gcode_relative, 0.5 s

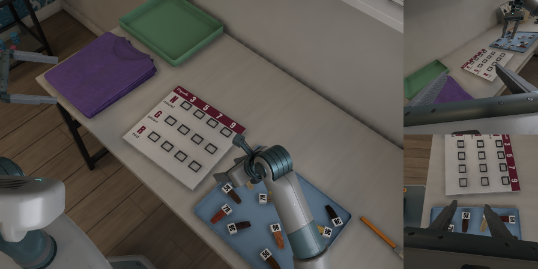R 549 -71 110, 7 50 -87, 99 -16 -1, 71. L 371 458 258, 74 -58 -34, -65 -75 -14, 128. Base. Camera 100 -334 1103, 42 34 -84, 66 -75 2

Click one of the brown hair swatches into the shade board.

T1 G91 G1 X-0.5 Y-0.8 Z-0.3
